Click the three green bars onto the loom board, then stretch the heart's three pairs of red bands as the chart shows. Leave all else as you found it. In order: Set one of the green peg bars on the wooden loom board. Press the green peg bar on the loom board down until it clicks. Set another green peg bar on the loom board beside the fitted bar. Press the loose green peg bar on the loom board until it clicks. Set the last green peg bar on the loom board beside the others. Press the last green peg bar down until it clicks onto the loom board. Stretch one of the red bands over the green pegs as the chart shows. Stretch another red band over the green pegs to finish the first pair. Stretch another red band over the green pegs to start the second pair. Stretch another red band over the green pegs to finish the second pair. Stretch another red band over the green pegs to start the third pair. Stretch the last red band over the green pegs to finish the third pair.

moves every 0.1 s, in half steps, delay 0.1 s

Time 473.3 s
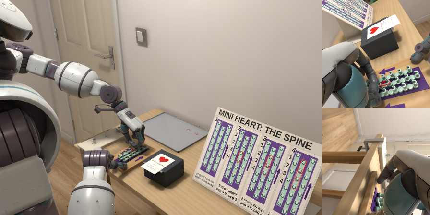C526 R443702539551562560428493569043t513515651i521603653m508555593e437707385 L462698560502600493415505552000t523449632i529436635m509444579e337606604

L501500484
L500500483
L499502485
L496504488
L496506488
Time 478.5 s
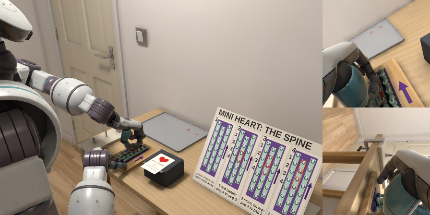C526 R443702539551562560428493569043t513515651i521603653m508555593e437707385 L463699561507600500432505427000t523449632i529436635m509444579e343623601

Ri505496501
hold
hold
L498504499
L495504496
L493504496
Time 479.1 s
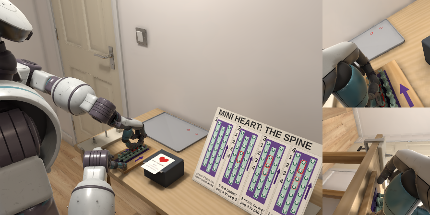C526 R443702538551562560428493569043t513515651i521603653m508555593e437707385 L464699561507600501432505427000t523449632i529436635m509444579e343623601

L491504495
L490502492
L488502492
L489502490
L491504490
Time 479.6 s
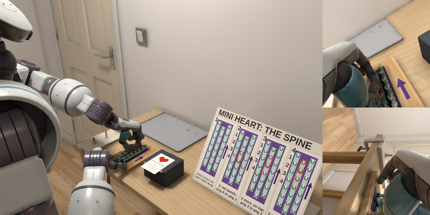C526 R443702538551562560428493569043t513515651i521603653m508555593e437707385 L461699559508600501432506427000t523449632i529436635m509444579e342624600

Ri506496500 L494504494497504501500
L495502496497508501500
L496502499
L498502499500502500500
hold
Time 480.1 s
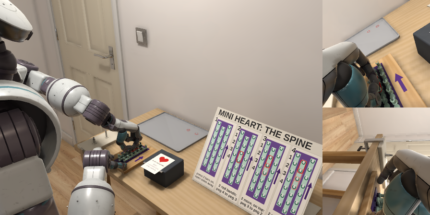C526 R443702539551562560428493569043t513515651i521603653m508555593e437707385 L459699557507600500429505430000t523449632i529436635m509444579e340623600

hold
L498502506500502500500
L497504509500504500500
L496504511500504500500
Ri505496501 L495502513498504499500
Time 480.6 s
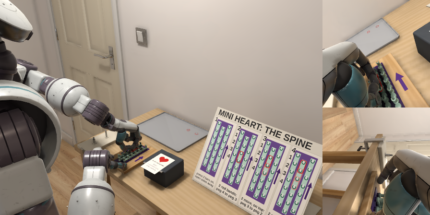C526 R443702539551562560428493569043t513515651i521603653m508555593e437707385 L459699557507600500428505431000t523449632i529436635m509444579e338623600

L497502514
L499502515e495488502
Rt511500500
L502502507
hold
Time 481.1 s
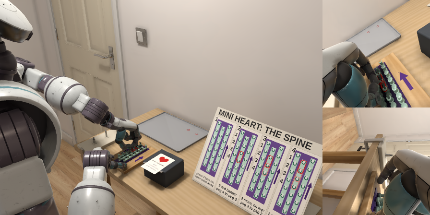C526 R443702539551562560428493569043t513515651i521603653m508555593e437707385 L458699560507600499427505432000t523449632i529436635m509444579e336620601

Rt511500501
L500502500
L499502496
L501502490502500501500
Ri505496501 L505502487
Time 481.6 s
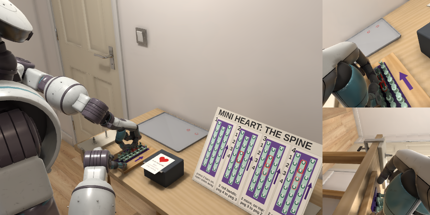C526 R443702539551562560428493569043t513515651i521603653m508555593e438707385 L458699559507600499427505432000t523449632i529436635m509444579e336620601

L507502486500498500500
L508502490
Rt511501502 L509502492
Rt512501502 L508502494
L508502496
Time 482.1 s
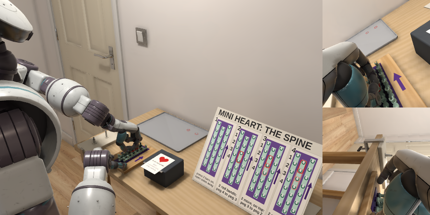C526 R443702539551562560428493569043t513515651i521603653m508555593e438707385 L459699556507600500427505431000t523449632i529436635m509444579e340623600

L502502501
L498502506
L495502509
L494502511
L494502511
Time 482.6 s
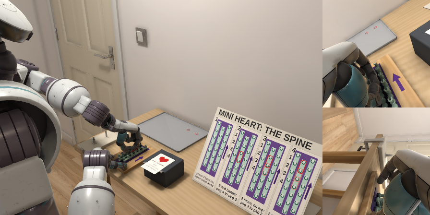C526 R443702538551562560428493569043t513515652i521603653m508555593e437707385 L459699556507600500427505431000t523449632i529436635m509444579e340623600

L494502511
L496502511
L497502514500504500500
L499502515
Rt512500501 L500502513
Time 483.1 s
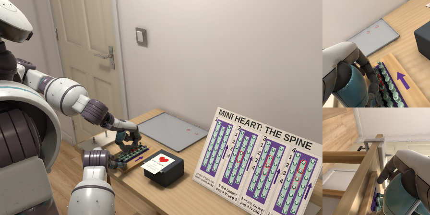C526 R443702538551562560428493569043t513516652i521603653m508555593e437707385 L458699559507600500426506432000t523449632i529436635m509444579e337621600

L501502509
hold
hold
hold
Rt512499500 L502504505497498501500
L504504508497494503500
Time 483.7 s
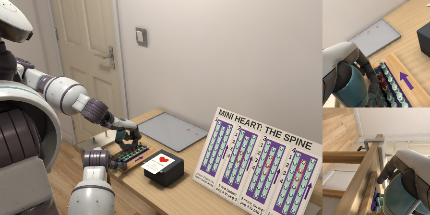C526 R443702538551562560428493569043t513516652i521603653m508555593e437707385 L458699560507600500426506433000t523449632i529436635m509444579e336621600

L508504509497490503500
L510504508497490501500
L507502504500492500500t503489494i502511493m500501503
Lt502499498i500500497m500502509
L501504503t501507501i499492500m500500509
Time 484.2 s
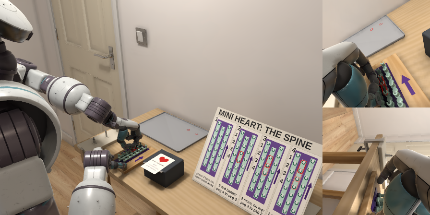C526 R443702539551562560427493568043t513515651i521603653m508555593e438707385 L459699561506600499431503427000t523449632i528436635m509444579e339622600

Ri505496500 Lt502508501i499491500m500500506
Rt512500501 Lt501509502i499491501m500500503
Rt512501502 Li499494501m500500503
Lt500504501i499498501
L501504503i500501501m500500504
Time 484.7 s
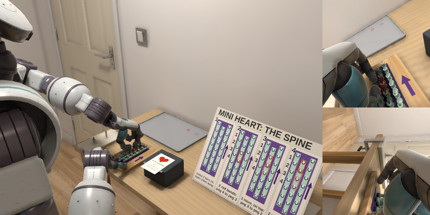C526 R443702539551562560428493569044t513515651i521603653m508555593e438707385 L459699561506600499431504427001t524457633i527425635m509446589e339622600

Lt500498500i500502500m500500502
Ri505495501 Lt500493498i501505498m500500498
L505504504t501490496i502507496m500501496
L509504505t501492497i501506497m500500496
L511502506t499504502i499497502m500500503e509494503
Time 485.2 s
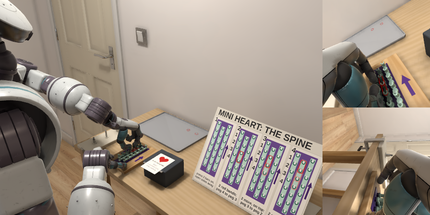C526 R443702539551562559428493569043t513515652i521603653m508555593e437707385 L459699561506600499431503427000t525452631i528430633m509446590e339622600

L509500505
L507498504500504500500t499506503m500500503
Rt512500501 L505498504500508500500m500500502
hold
hold
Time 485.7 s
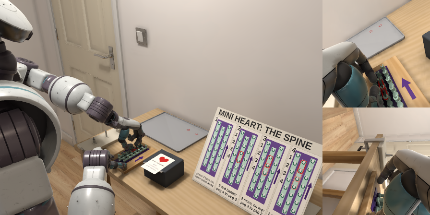C526 R443702539551562560428493569043t513515652i521603653m508555593e437707385 L461699562506600499429504429000t524456633i527427635m509446592e340621601

hold
L504494501500512500500t500503500i499497500
L506486500500524500500t500507500i499494500
Ri505495501 L506488500499530504500t500510500i499491500
L506496500497534508500t500510501i499491500
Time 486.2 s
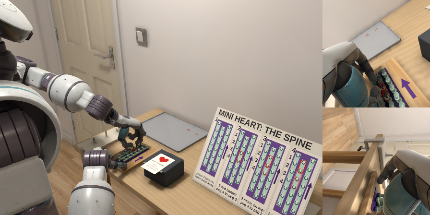C526 R443702539551562560428493569043t513515652i521603653m508555593e437707385 L462697562506600499423504436003t524459633i526424635m509446593e338619601

L509500499497536508500
L509502499497536508500t500503500
L507504498497534509500e504478506
L506502500497534509500
L509500499497536509500
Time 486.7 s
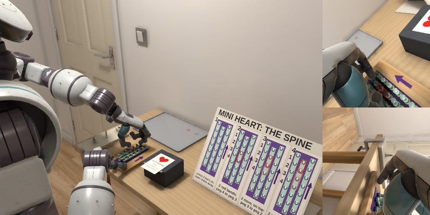C526 R443702539551562560428493569043t513515652i521603653m508555593e437707385 L463696560497600498406496465017t524468634i525415635m509446593e338614602

Rt511499501 L508502496497536509500
Rt511499500 L510500497497534509500
L509502499497534509500
L510502497497536508500
L510502497497536508500e528488505
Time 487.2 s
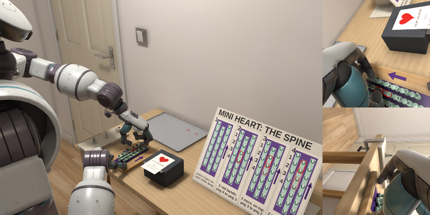C526 R443702539551562560428493569043t513515651i521603653m508555593e438707385 L464696559487599499401487498017t524468634i525415635m509446593e342611603

Rt511500501i505496500 L508502496497534509500e532486507
L507502498499534510500
L507502498499534510500
Rt512501502i505496501 L508504496497534509500
L508508496497528508500
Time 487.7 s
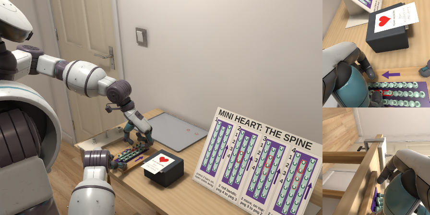C526 R443702539551562560428493569044t513515651i521603653m508555593e438707385 L465696558479598504407479531017t524468634i525415635m509446593e350608605

L507512498498520506500
hold
L504506501499502502500
L501502503
L501502503
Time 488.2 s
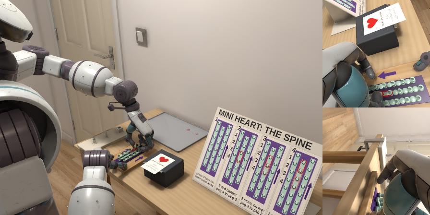C526 R443702538551562560428493569043t513515652i521603653m508555593e437707385 L466698557476597506414475545017t524468634i525415635m509446593e355609605

hold
L501508503
L499514502
L497516501
L499514502
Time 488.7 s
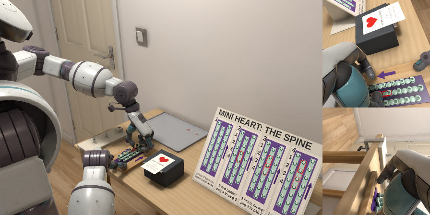C526 R443702538551562560428493569043t513515652i521603653m508555593e437707385 L466699557476597506414475545017t524468634i525415635m509446593e355610605

L499512504
Rt511500500 L501510503
L501506503
L501506503
Rt511500501
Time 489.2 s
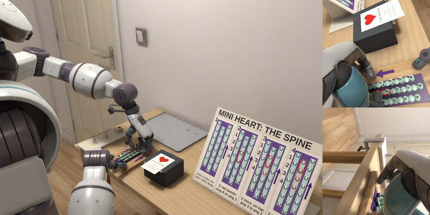C526 R443702539551562560428493569043t513515651i521603653m508555593e438707385 L466701557476597506414475545017t524469633i525415635m509446593e355611605

L499506504500500500500
hold
L498506506
hold
L501504504
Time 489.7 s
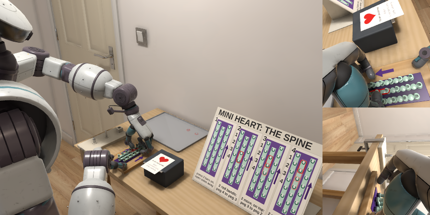C526 R443702539551562560428493569043t513515651i521603653m508555593e438707385 L465701557476597507414475545017t524468633i525415635m509446593e354611605

hold
hold
L499502504499500496500
L498500506496500492500
L498494506
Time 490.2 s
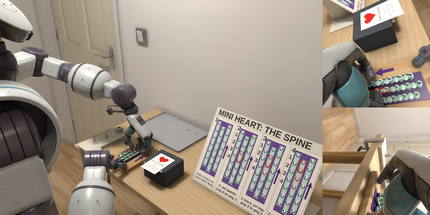C526 R443702539551562560428493569043t513515651i521603653m508555593e438707385 L465701558478597506414477545017t524468633i525415635m509446593e353611604

Rt512501501 L501490504
L502486505e499486502
L504484506
hold
L501498503
